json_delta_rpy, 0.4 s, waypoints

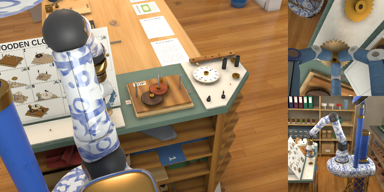R 403 -53 964, -1 0 -100, 100 -5 -1, 11, tips 0 -15 132, 10 6 132, -12 7 132. Base. Camera -490 33 1788, 73 -20 -65, -30 -95 -5

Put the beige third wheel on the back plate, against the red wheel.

{"arm": {"position": {"x": 31.5, "y": -112.4, "z": 74.8}, "rotation": {"roll": 0.0, "pitch": 0.1, "yaw": 0.0}, "grip": 0.00, "thumb": {"thumb_x": 0.0, "thumb_y": 4.5, "thumb_z": -2.5}, "index": {"index_x": -5.5, "index_y": -4.1, "index_z": -4.5}, "middle": {"middle_x": 5.0, "middle_y": -3.5, "middle_z": -3.5}}, "base": {"forward": -0.2, "left": 0.0, "turn_left": 0.0}}
